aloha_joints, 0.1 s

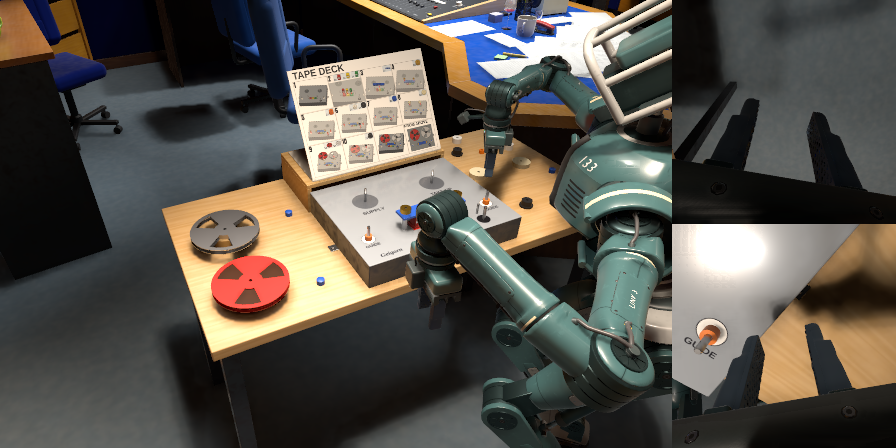R joints 98 65 -86 135 -79 96 63, 313 -227 131, -1 0 -100, 13 -99 0, 35. L joints 82 84 -61 115 -82 109 -114, 350 399 178, 0 0 -100, -55 83 0, 41. Torso joints 268. Base. Camera 274 1056 838, 28 -76 -59, -94 -34 -2
[1.430, 1.464, -1.069, 2.014, -1.425, 1.901, -1.987, 0.38, 1.716, 1.138, -1.503, 2.359, -1.380, 1.667, 1.100, 0.32, 0.268, 0.000, 0.000, 0.000]

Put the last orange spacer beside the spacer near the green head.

[1.431, 1.463, -1.068, 2.014, -1.425, 1.903, -1.985, 0.38, 1.701, 1.319, -1.526, 2.329, -1.431, 1.676, 0.903, 0.32, 0.268, 0.000, 0.000, 0.000]
